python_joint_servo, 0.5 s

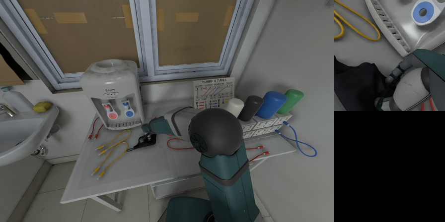R joints -46 24 114 5 0, 433 408 770, 0 0 -100, 69 72 0, 19, tips 15 23 124, 15 71 125, 6 44 74. Torso joints 437. Base. Camera 22 190 1397, 73 15 -66, 20 -98 0
arm.servo_j([-0.803, 0.421, 1.983, 0.093, -0.005])
arm.gripper.move(0.019)
arm.move_thumb(0.015, 0.023, 0.124)
arm.move_index(0.015, 0.071, 0.125)
arm.move_middle(0.006, 0.044, 0.074)
torso.move(0.437)
base.move(0.000, 0.000, 0.000)

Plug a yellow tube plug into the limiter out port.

arm.servo_j([-0.859, 0.318, 1.952, 0.225, 0.000])
arm.gripper.move(0.011)
arm.move_thumb(0.015, 0.026, 0.124)
arm.move_index(0.015, 0.067, 0.125)
